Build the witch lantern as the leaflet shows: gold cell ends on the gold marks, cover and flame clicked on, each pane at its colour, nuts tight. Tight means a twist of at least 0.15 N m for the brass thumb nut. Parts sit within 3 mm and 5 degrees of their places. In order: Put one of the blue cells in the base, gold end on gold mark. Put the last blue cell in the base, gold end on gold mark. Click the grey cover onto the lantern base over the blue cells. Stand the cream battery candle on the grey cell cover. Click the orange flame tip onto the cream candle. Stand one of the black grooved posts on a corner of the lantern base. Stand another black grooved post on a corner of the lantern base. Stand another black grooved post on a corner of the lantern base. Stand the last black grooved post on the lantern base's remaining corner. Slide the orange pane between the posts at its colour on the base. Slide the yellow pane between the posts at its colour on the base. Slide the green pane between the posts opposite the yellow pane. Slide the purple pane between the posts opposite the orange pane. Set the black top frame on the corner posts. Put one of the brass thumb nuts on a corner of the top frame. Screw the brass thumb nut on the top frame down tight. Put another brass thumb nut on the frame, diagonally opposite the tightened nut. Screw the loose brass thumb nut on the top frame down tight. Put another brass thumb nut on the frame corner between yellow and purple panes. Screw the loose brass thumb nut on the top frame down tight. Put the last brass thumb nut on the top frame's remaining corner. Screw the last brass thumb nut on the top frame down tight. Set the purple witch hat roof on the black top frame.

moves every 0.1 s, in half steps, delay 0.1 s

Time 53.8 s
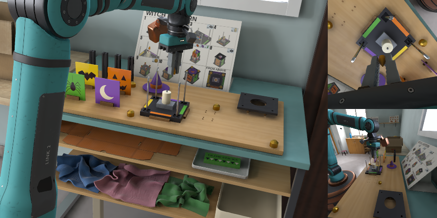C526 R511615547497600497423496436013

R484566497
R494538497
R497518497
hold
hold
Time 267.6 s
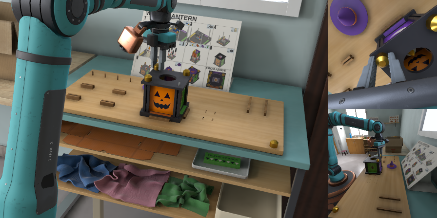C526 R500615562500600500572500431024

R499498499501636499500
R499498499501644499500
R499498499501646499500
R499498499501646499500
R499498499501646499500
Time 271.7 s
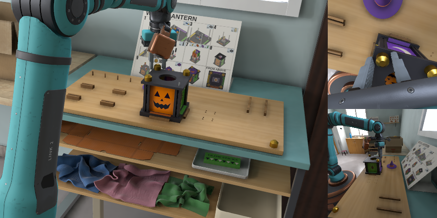C526 R500615562500600500595500532034

R499498499500354500500
R499498499500354500500
R499498499500354500500
R499496499500352500500
R499496499500352500500
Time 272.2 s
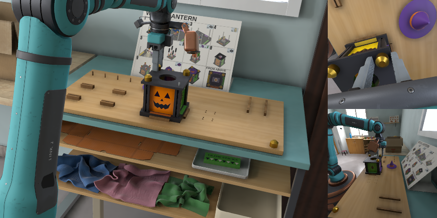C526 R500615562500600500522500598034

R500496497500352500500
R500498497500354500500
R500498497500354500500
R499498499500354500500
R499498499500354500500
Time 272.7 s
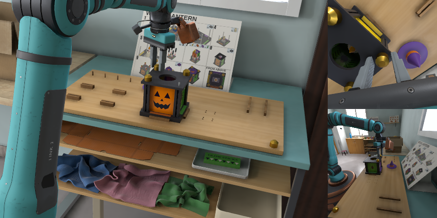C526 R500615562500600499428501569034

R499498499501354501500
R500498497501354501500
R500496497501352501500
R500496497500352500500
R499496499499352501500
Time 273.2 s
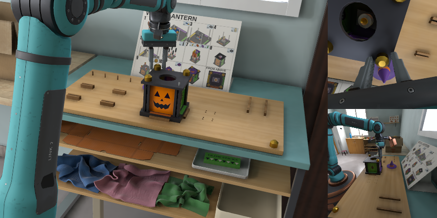C526 R500615562501600500404501474034

R500498500499354501500
R500498500499354501500
R500498500500354500500
R499498499500354500500
R499498499499354501500
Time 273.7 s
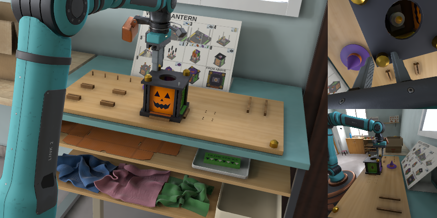C526 R500615562501600500473500404034

R499498499497354500500
R499498499497354500500
R499498499499364499500
R500496497500402500500
hold
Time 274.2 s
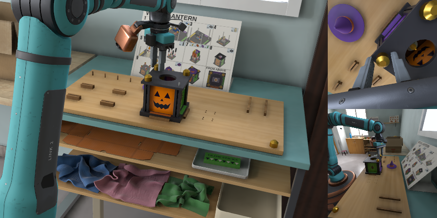C526 R500615562501600500566500425034

hold
R499498499
hold
R499498499500500500466
hold
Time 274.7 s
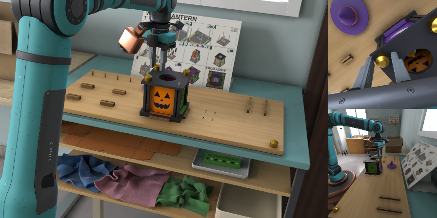C526 R500615562500600500577500436032

hold
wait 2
R499498499500528500500
R499498499500574500500
R499498499500614500500
R499498499500636500500
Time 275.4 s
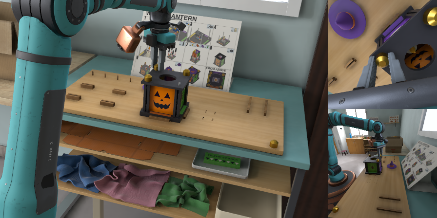C526 R500615562500600500561500421024

R499498499500644500500
R499498499501646499500
R499498499501646499500
R499498499501646499500
R499498499501648499500
